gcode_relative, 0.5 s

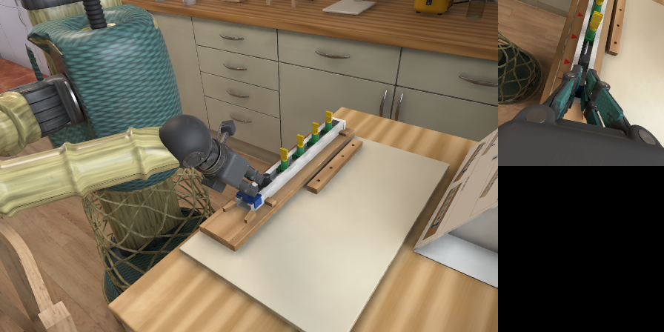R 576 71 95, -14 60 -78, 97 23 0, 11. Base. Camera 1089 -270 587, -67 45 -59, 60 79 -8

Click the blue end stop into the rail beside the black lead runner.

G91 G1 X0.3 Y-0.1 Z1.3 A0.0 B0.0 C0.0 S0.0
